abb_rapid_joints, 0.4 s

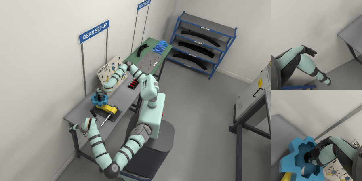R joints 108 52 -89 111 -144 103 -105, 516 -104 164, -1 1 -100, 92 -39 -1, 27, tips 13 18 105, 17 57 106, 3 59 105. L joints 54 91 -23 119 108 -95 73, 477 334 245, 0 0 -100, -100 0 0, 81, tips 13 10 103, 18 -89 104, 3 -89 105. Torso joints 231. Base. Camera 98 860 1301, 8 -72 -69, -96 -25 15
T_ROB_R: MoveAbsJ [108.1,52.1,-89.2,111.3,-144.4,103.3,-104.8], vmax, fine, tool0;
T_ROB_R: g_MoveTo 27.4;
T_ROB_R: Set_thumb [13.4,18.0,104.6];
T_ROB_R: Set_index [17.4,57.4,105.7];
T_ROB_R: Set_middle [3.1,58.7,105.1];
T_ROB_L: MoveAbsJ [54.3,91.1,-22.6,118.6,107.8,-94.5,73.2], vmax, fine, tool0;
T_ROB_L: g_MoveTo 80.6;
T_ROB_L: Set_thumb [12.7,10.3,103.3];
T_ROB_L: Set_index [17.8,-89.0,104.3];
T_ROB_L: Set_middle [3.4,-89.5,105.3];
Set_torso [230.7];
Set_base [0.0,0.0,0.0];

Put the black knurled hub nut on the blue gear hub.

T_ROB_R: MoveAbsJ [113.5,37.6,-95.8,90.2,-138.3,131.4,-82.9], vmax, fine, tool0;
T_ROB_R: g_MoveTo 12.8;
T_ROB_R: Set_thumb [15.6,40.8,98.3];
T_ROB_R: Set_index [16.8,42.7,101.4];
T_ROB_R: Set_middle [3.5,51.9,103.0];
T_ROB_L: MoveAbsJ [54.5,91.0,-22.7,118.7,107.8,-94.8,73.4], vmax, fine, tool0;
Set_base [0.1,-0.1,0.0];
